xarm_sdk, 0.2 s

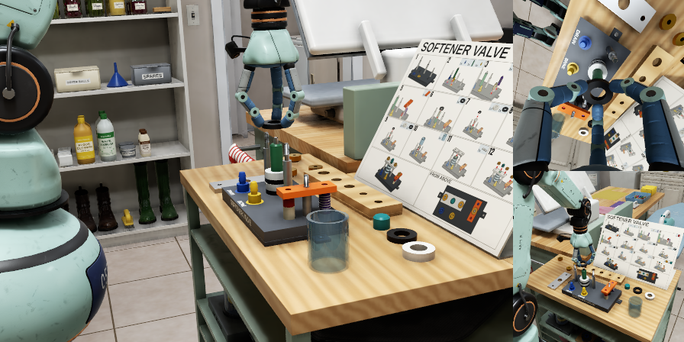R 381 98 156, 0 0 -100, 99 13 0, 36, tips 0 -25 146, 22 13 146, -24 12 147. Base. Camera 174 -890 340, 16 95 -26, 98 -19 -5
arm.set_servo_cartesian([380.9, 97.9, 156.5, -179.9, -0.1, 97.5])
arm.set_gripper_position(215)
arm.move_thumb(0.0, -25.2, 145.7)
arm.move_index(22.2, 12.6, 146.1)
arm.move_middle(-24.1, 12.3, 146.7)
base.move(0.0, 0.0, 0.0)

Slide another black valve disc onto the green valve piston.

arm.set_servo_cartesian([383.2, 93.4, 138.0, -180.1, -0.1, 97.1])
arm.set_gripper_position(125)
arm.move_thumb(0.0, -16.0, 142.4)
arm.move_index(9.6, 5.8, 140.8)
arm.move_middle(-9.6, 5.0, 140.7)
base.move(-0.2, 0.0, 0.0)
